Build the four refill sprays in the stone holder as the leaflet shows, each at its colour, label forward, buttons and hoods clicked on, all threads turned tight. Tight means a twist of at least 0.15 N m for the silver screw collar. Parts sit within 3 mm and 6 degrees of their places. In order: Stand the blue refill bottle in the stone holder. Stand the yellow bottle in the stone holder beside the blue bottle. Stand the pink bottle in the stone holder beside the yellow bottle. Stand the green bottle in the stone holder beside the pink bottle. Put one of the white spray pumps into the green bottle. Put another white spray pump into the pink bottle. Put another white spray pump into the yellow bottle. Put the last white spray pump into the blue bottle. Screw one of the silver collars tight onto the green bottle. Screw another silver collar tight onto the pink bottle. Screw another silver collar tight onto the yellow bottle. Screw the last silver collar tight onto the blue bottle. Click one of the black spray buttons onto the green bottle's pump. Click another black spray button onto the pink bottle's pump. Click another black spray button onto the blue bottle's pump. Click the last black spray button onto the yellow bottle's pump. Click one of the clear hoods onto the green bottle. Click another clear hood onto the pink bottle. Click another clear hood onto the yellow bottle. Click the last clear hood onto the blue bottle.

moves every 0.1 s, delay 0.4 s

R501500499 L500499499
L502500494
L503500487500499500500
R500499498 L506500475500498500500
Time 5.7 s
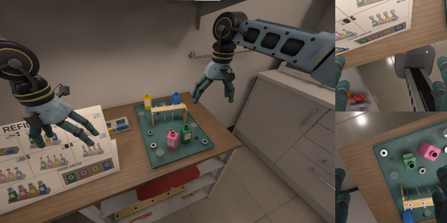C539 R544562348500600500400500496112t519434631i519566631m481566631r481434631e587521286 L431570307500600500600500504112t519566631i519434631m481434631r481566631e390511241 E497539

L509499463500497500500
L510499456500496500500
L511499453500496500500
L510500459499497500500
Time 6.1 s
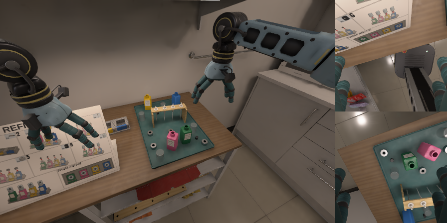C539 R544563348500600499400500496112t519434631i519566631m481566631r481434631e587521286 L431571303500600500600500505112t519566631i519434631m481434631r481566631e389512239 E497539

L508500468499497500500
L505500479
hold
hold
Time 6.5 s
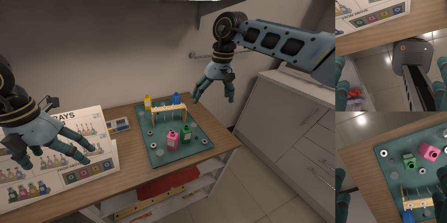C539 R544562348500600499400500496112t519434631i519566631m481566631r481434631e587521286 L435570290500600501600500509112t519566631i519434631m481434631r481566631e385515232 E497539

hold
hold
hold
hold
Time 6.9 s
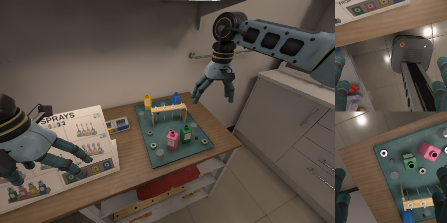C539 R544562348500600499400500496112t519434631i519566631m481566631r481434631e587521286 L436571283500600501599500512112t519566631i519434631m481434631r481566631e383519228 E497539

L501499498
hold
hold
L500499498
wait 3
B501500499
B504497493
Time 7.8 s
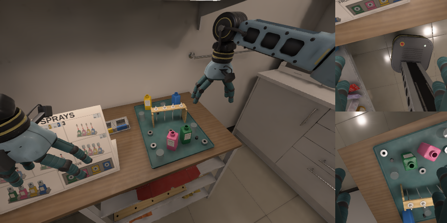C539 R544562348500600500400500496112t519434631i519566631m481566631r481434631e587521286 L436570283500600500599500512112t519566631i519434631m481434631r481566631e383519228 E497539

B510492482
B518487470
B525483459
B531478449
B535474441
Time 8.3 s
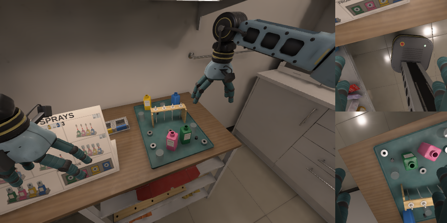C538 R544562348500600500400500496112t519434631i519566631m481566631r481434631e588521287 L436570283500600500599500512112t519566631i519434631m481434631r481566631e384519228 E497539

B539471434
B542468428
B544466425
B544466424
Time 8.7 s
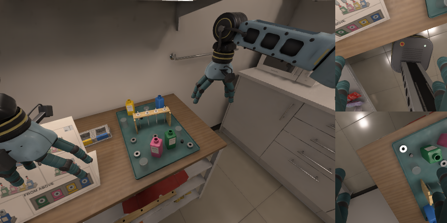C538 R544563348500600500400500496112t519434631i519566631m481566631r481434631e588521287 L436570283500600500599500512112t519566631i519434631m481434631r481566631e384518228 E497539

B544467424
B542468426
B540469431
L501499497 B537472438
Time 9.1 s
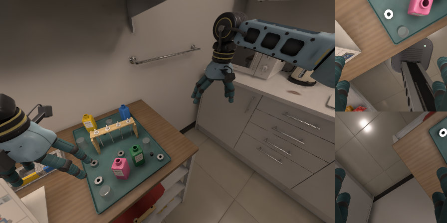C539 R544562348500600500400500496112t519434631i519566631m481566631r481434631e588521286 L436570283500600500599500512112t519566631i519434631m481434631r481566631e384519228 E497539

B532476446
B526481455
B520486465
B514491477
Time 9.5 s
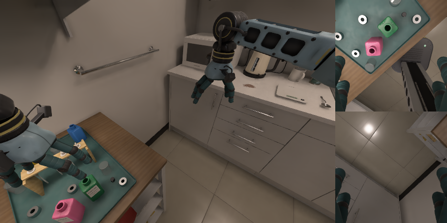C539 R544562348500600499400500496112t519434631i519566631m481566631r481434631e588521286 L436570283500600500599500512112t519566631i519434631m481434631r481566631e383519227 E497539

B507495489
hold
hold
hold
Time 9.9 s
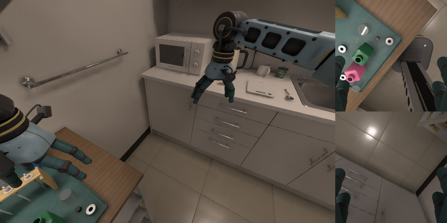C539 R543563347500600499400499496112t519434631i519566631m481566631r481434631e588520285 L436570282500600500599500512112t519566631i519434631m481434631r481566631e383519228 E497539

hold
hold
hold
hold
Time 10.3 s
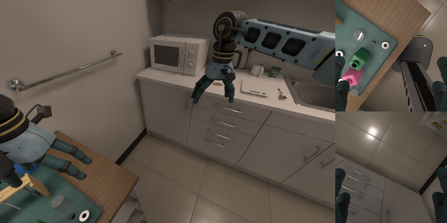C539 R544562348500600500400500496112t519434631i519566631m481566631r481434631e587521286 L436570283500600500599500512112t519566631i519434631m481434631r481566631e383519228 E497539

hold
E503500
E520500
E547501
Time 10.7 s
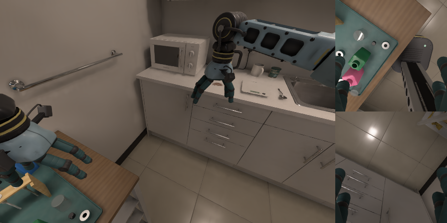C539 R544563348500600499400500496112t519434631i519566631m481566631r481434631e587521286 L436570283500600500599500512112t519566631i519434631m481434631r481566631e383519227 E497539

E580501
E610502
E633502
E646503
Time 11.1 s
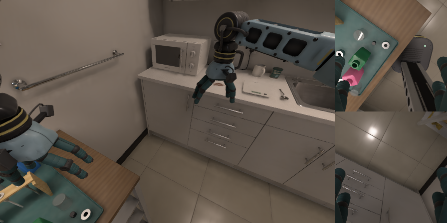C539 R549562346500600500400500500112t519434631i519566631m481566631r481434631e590521283 L439570286500600500600500507112t519566631i519434631m481434631r481566631e383519233 E500539

E648503
E639502
E618502
E589501
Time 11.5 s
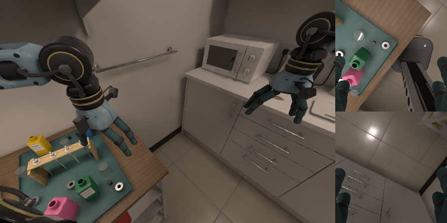C539 R592562318500600500408500539112t519434631i519566631m481566631r481434631e605521244 L467570305500600500595500468112t519566631i519434631m481434631r481566631e396519278 E522539

E554501
hold
hold
hold
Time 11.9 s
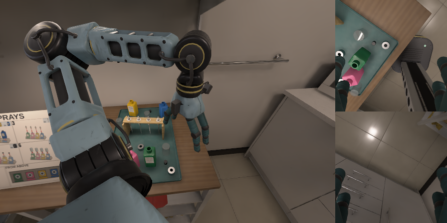C540 R629562249500600500447500585112t519434631i519566631m481566631r481434631e597520181 L520570311500600500559500419112t519566631i519434631m481434631r481566631e445518330 E558540

hold
hold
hold
L499495505t500495500i500505500m500505500r500495500
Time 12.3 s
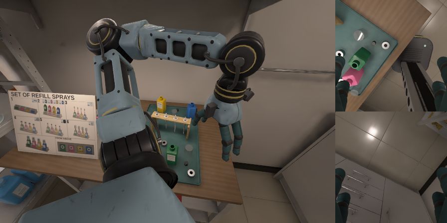C540 R631562226500600500463500593112t519434631i519566631m481566631r481434631e587520164 L535570306500600500543500410112t519566631i519434631m481434631r481566631e466518338 E568540

L500493513500501500500t500488500i500512500m500512500r500488500
L500498529500503500500t500488500i500512500m500512500r500488500
L501507544500505500500t500489500i500511500m500511500r500489500
L501515556501506500500t500489500i500511500m500511500r500489500
L501520561501507500500t500489500i500511500m500511500r500489500
L501523562501507500500t500489500i500511500m500511500r500489500e496538510
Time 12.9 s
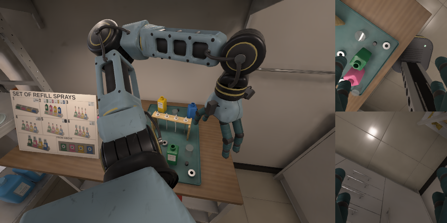C540 R631562225500600500464500593112t519434631i519566631m481566631r481434631e587520164 L535569308500600500543500410107t519561631i519438631m481438631r481562631e465519339 E568540

L501525562502507501500t500490500i500511500m500511500r500489500e494519503
L500525562502506501500t500496500i500504500m500504500r500496500e493505499
L499524563503506500500t500496500i500504500m500504500r500496500
L500523563502506500500i500502500m500502500r500498500
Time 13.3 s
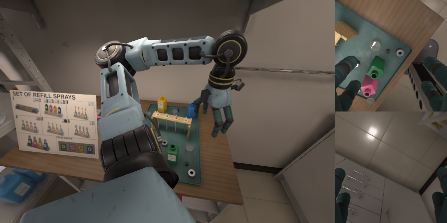C540 R631562225500600500464500593112t519434631i519566631m481566631r481434631e587520164 L536572325501600499537498407079t519547631i519452631m481452631r481548631e463533344 E568540

L500524564502507500500t500492499i500512499m500512499r500488499e508511505
L501525564502507500500t500497500i500504500m500504500r500496500e511507505
L501524563502507500500t500491499i500514498m500514498r500486498e515497504
L500523563502507500500t500503500i500497500m500497500r500503500e520487503
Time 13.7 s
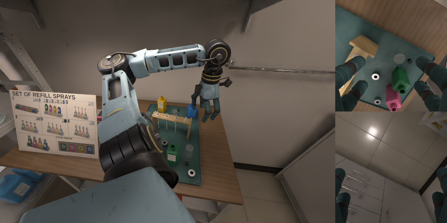C540 R631562225500600500464500593112t519434631i519566631m481566631r481434631e587520164 L537581347500600498529498404063t519539631i519460631m481460631r481540631e462539345 E568540

L501523562502507500500e528478502
L502522559503506499500
L503520555503506499500
L503515544503505499500
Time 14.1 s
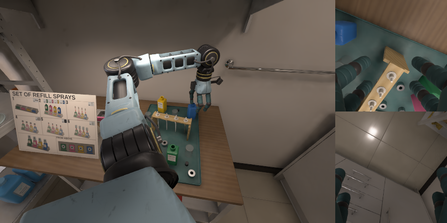C540 R631562225500600500464500593112t519434631i519566631m481566631r481434631e587520164 L538591371500600498521498402046t519531631i519469631m481469631r481531631e467540347 E568540

L502511532502504499500
L501505518
hold
hold
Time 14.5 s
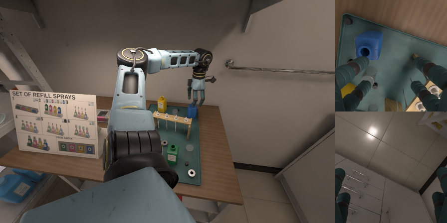C540 R631562225500600500464500593112t519434631i519566631m481566631r481434631e587520164 L538598392499600498514498401056t519536631i519464631m481464631r481536631e478534348 E568540

L500499499
hold
hold
L500506500501501500500
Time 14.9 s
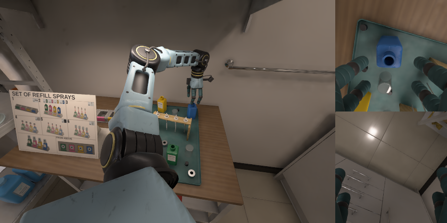C540 R631562225500600500464500593112t519434631i519566631m481566631r481434631e587520163 L539601398500600499511499401056t519536631i519464631m481464631r481536631e482534348 E568540

L500513501501502500500
L500518501
L500519501
L499518500
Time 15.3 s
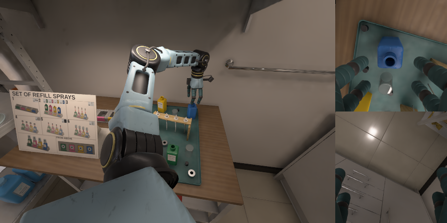C540 R631562225500600500464500593112t519434631i519566631m481566631r481434631e587520164 L539601398500600500511500401056t519536631i519464631m481464631r481536631e482534348 E568540

L499517499
L499517499
L499517499
L499516499
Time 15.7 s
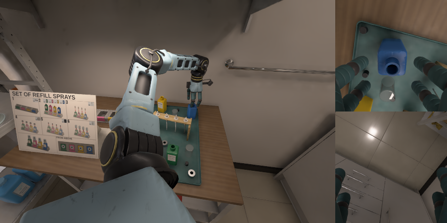C540 R631562225500600500464500593112t519434631i519566631m481566631r481434631e587520164 L539607399500600500509500400056t519536631i519464631m481464631r481536631e484536348 E568540

L499514498
L499509498
hold
hold
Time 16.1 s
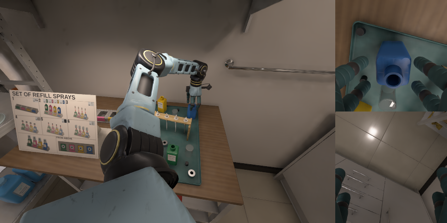C540 R631562225500600500464500593112t519434631i519566631m481566631r481434631e587520164 L539614400500600500509500400056t519536631i519464631m481464631r481536631e485538349 E568540

hold
hold
hold
hold
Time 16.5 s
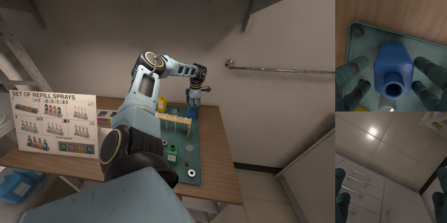C540 R631562225500600500464500593112t519434631i519566631m481566631r481434631e587520164 L539617399500600500509500400056t519536631i519464631m481464631r481536631e486539349 E568540

L500499498
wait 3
Lt500495500i500505500m500505500r500495500
hold
Lt500495500i500505500m500505500r500495500
Lt500495500i500505500m500505500r500495500
Lt500495500i500505500m500505500r500495500
Lt500500501i500501500m500505500r500495500
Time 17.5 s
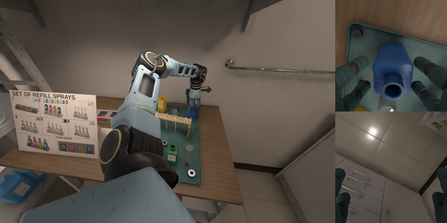C540 R631562225500600500464500593112t519434631i519566631m481566631r481434631e587520164 L539617399500600500509500400055t519536631i519464631m481464631r481536631e486539349 E568540

Lt500498499i500505499m500504499r500496499
Lt500493499i500511498m500511498r500490498
Lt500488497i500518496m500517496r500483496
Lm500517496r500483496
L499497498r500483496
L499490498i500517496
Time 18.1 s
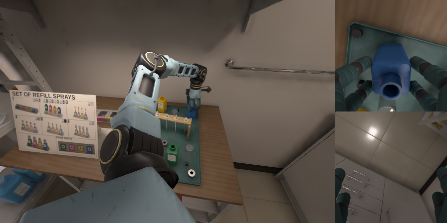C540 R631562225500600500464500593112t519434631i519566631m481566631r481434631e587520164 L539617399500600500509500400044t519530631i519469631m481470631r481530631e486539349 E568540

L499481498
L499468498
L499457498
L499448498500501500500
L499443499
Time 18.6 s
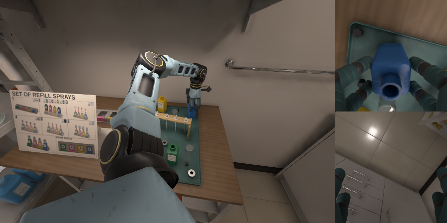C540 R631562225500600500464500593112t519434631i519566631m481566631r481434631e587520164 L539615399500600500509500400043t519529631i519470631m481470631r481529631e485538349 E568540

L499444498
L499449498
L499459498
L499470498
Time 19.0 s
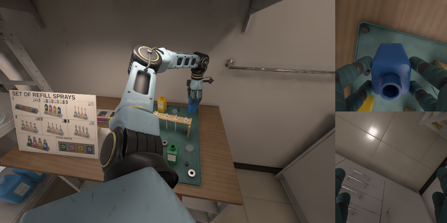C540 R631562225500600500464500593112t519434631i519566631m481566631r481434631e587520164 L539598399501600501509500400043t519529631i519470631m481470631r481529631e483533347 E568540

L499483498
hold
hold
L499498499
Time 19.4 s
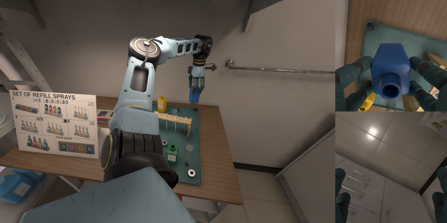C540 R631562225500600500464500593112t519434631i519566631m481566631r481434631e587520164 L539584399500600500509500400043t519529631i519470631m481470631r481529631e483528346 E568540

hold
hold
L499499498
B498502505
B491506518
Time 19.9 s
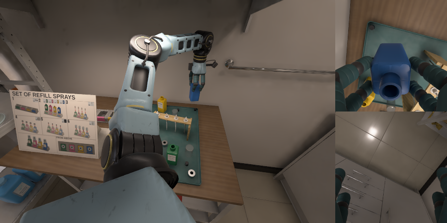C540 R631562225500600500464500593112t519434631i519566631m481566631r481434631e587520164 L539582399500600500508500400043t519529631i519470631m481470631r481529631e484528345 E568540

B483512536
B476517551
B472520558
B472520557
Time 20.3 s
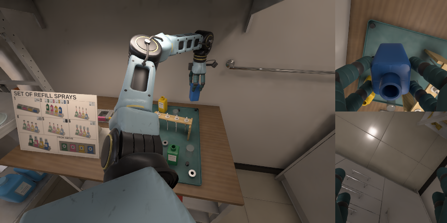C540 R631563225499600500464500593112t519434631i519566631m481566631r481434631e585520164 L539582399499600500508501400043t519529631i519470631m481470631r481529631e482528346 E568540

B477517549
B484511534
B492505517
B495505513
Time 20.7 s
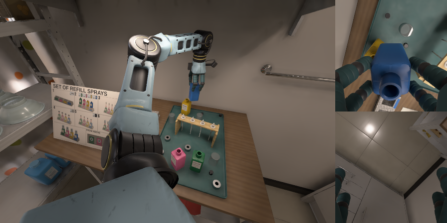C540 R631561225500600500464500593112t519434631i519566631m481566631r481434631e588520160 L539582399500600500509500400043t519529631i519470631m481470631r481529631e488528345 E568540

B492511524
B485519541
B480524554
B478526559
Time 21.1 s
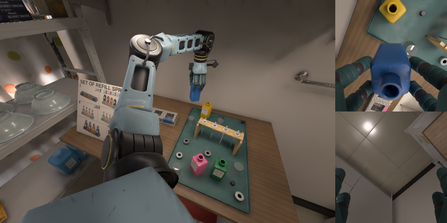C540 R632562224500600500464500593112t519434631i519566631m481566631r481434631e588520163 L540582399500600500508500400043t519529631i519470631m481470631r481529631e486527345 E569540

B479525555
B483520544
B490512527
hold
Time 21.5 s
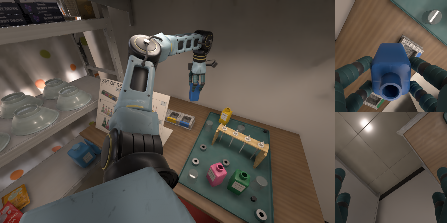C540 R631562225500600500464500593112t519434631i519566631m481566631r481434631e586520160 L539582399500600500509500400043t519529631i519470631m481470631r481529631e487528344 E568540

hold
hold
hold
hold
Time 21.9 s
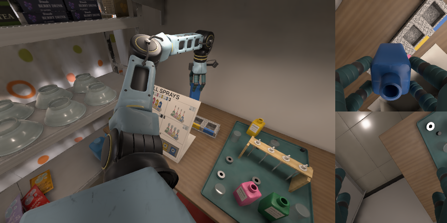C540 R632561224500600500464500593112t519434631i519566631m481566631r481434631e589520162 L540582399501600500509500400043t519529631i519470631m481470631r481529631e486527344 E569540

hold
hold
hold
hold
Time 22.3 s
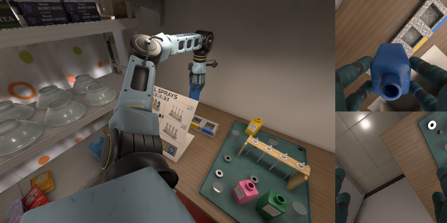C540 R631562225499600500464500593112t519434631i519566631m481566631r481434631e587520164 L539582399500600500508500400043t519529631i519470631m481470631r481529631e483528346 E568540

hold
hold
hold
hold
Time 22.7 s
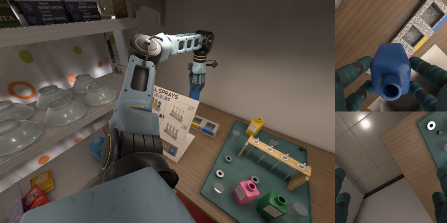C540 R631562225500600500464500593112t519434631i519566631m481566631r481434631e587520164 L539582399500600500508500400043t519529631i519470631m481470631r481529631e484528346 E568540

E487503
E466507
E447511
E446512
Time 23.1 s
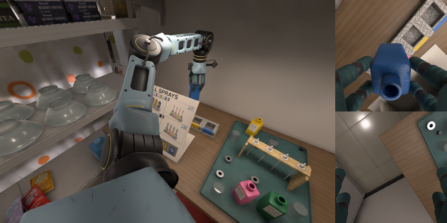C540 R631562225500600500464500593112t519434631i519566631m481566631r481434631e587520164 L539582399500600500509500400043t519529631i519470631m481470631r481529631e484528345 E568540

hold
hold
hold
hold
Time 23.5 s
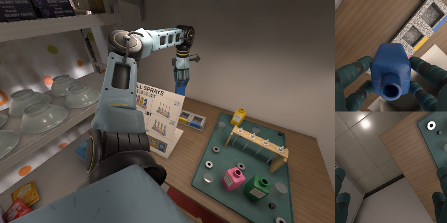C542 R630561244500600500450500587112t519434631i519566631m481566631r481434631e595519177 L513581403500600500523500403043t519529631i519470631m481470631r481529631e467527342 E560542

hold
hold
hold
L501495497500496500500
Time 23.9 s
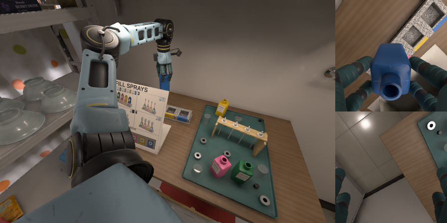C543 R628561256500600500443500582112t519434631i519566631m481566631r481434631e599519186 L497581404500600500532500405043t519529631i519470631m481470631r481529631e456526339 E555543

L504492495500490500500
L509495491500478500500
L514502488500467500500
L517508485500458500500
L518512484500454500500
L519514484500452500500
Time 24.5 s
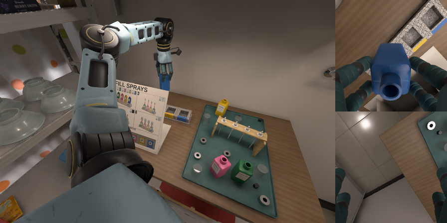C543 R628561256500600500443500582112t519434631i519566631m481566631r481434631e599519186 L498579403500600500539500408043t519529631i519470631m481470631r481529631e456526338 E555543

L520515484500451500500
L520515483500451500500
L520516483500451500500
L519516483500451499500
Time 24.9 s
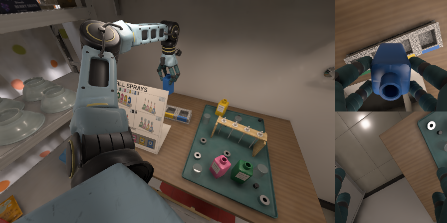C543 R628561256500600500443500582112t519434631i519566631m481566631r481434631e599519186 L505583398499600500582501443043t519529631i519470631m481470631r481529631e458523338 E555543

L519516483500450499500
L519516484500450499500
L520516484500451500500
L520516484500451500500
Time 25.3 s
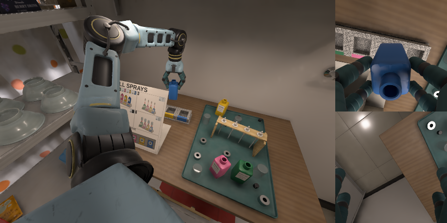C543 R628561256500600500443500582112t519434631i519566631m481566631r481434631e599519186 L512589393499600500600501498043t519529631i519470631m481470631r481529631e461521337 E555543

L520516484500451500500
L519515484500453500500
L517514485500458500500
L513511488501466499500e511501501
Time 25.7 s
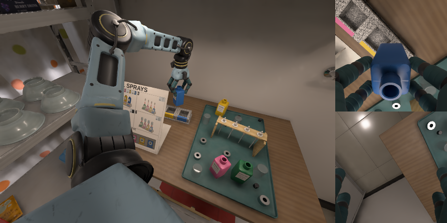C543 R628561256500600500443500582112t519434631i519566631m481566631r481434631e599519186 L518594389499600499588501548043t519529631i519470631m481470631r481529631e464519337 E555543

L509508491500475499500e504505503
L505504495500486499500e500506504
L502501497500494500500e501505503
hold
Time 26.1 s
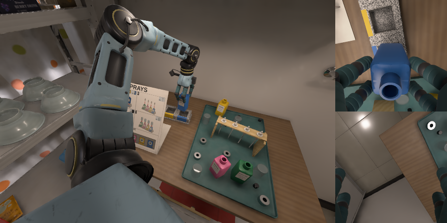C543 R628561256500600500443500582112t519434631i519566631m481566631r481434631e599519186 L524600384499600499550501587043t519529631i519470631m481470631r481529631e471517336 E555543

hold
hold
L495502500500501500500
L491506501
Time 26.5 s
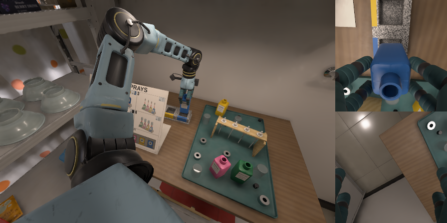C543 R628561256500600500443500582112t519434631i519566631m481566631r481434631e599519186 L526602383500600500534500594043t519529631i519470631m481470631r481529631e472518337 E555543

L488508502500502500500
L489508502500502500500
L492505501
hold
hold
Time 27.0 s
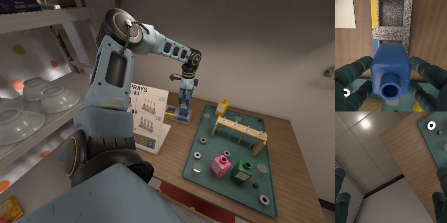C543 R628561256500600500443500582112t519434631i519566631m481566631r481434631e599519186 L525603383500600499535501594043t519529631i519470631m481470631r481529631e471519337 E555543

hold
hold
L500501498
L500504498500500501500
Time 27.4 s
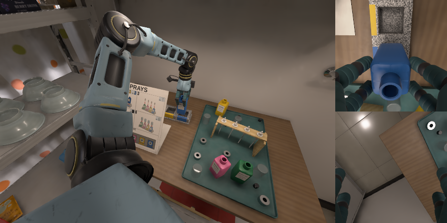C543 R628561256500600500443500582112t519434631i519566631m481566631r481434631e599519186 L522605384500600499537501593043t519529631i519470631m481470631r481529631e469520337 E555543

L500506498
L500506498
L499506498
L499506498
L499507499
